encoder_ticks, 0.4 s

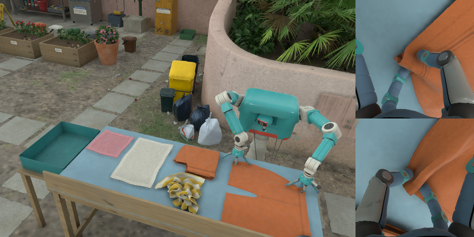R joints 118 39 -126 93 124 -49 52, 492 -154 814, 0 0 -100, 100 3 0, 16, tips 0 -12 123, 94 0 110, 0 17 123, -96 0 108. L joints 101 46 -114 64 -59 66 29, 597 283 815, 0 -1 -100, 100 3 0, 18, tips 0 13 124, 95 0 110, 0 -18 124, -92 0 112. Torso joints 330. Base. Camera 2025 -139 2095, -80 -24 -54, -32 95 5
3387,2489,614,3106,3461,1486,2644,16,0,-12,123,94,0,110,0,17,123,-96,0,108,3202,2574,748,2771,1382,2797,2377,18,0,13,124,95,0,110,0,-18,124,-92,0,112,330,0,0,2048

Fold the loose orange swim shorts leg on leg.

3377,2484,618,3087,3465,1478,2634,1,0,-4,123,96,0,109,0,10,123,-96,0,108,3194,2563,752,2745,1386,2806,2363,0,0,4,123,96,0,108,0,-9,123,-96,0,108,330,0,0,2048
